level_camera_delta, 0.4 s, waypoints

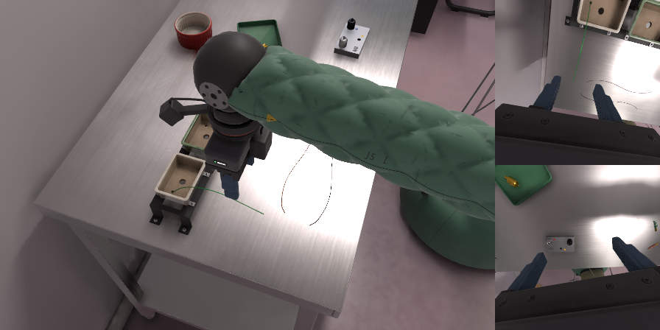R 193 519 931, 0 100 0, 18 0 98, 110. L -25 554 359, 0 100 -1, 35 1 94, 55. Camera 720, -2 83 56, 100 2 0

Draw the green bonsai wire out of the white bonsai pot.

R500500500500500500500 L477532507500500500483
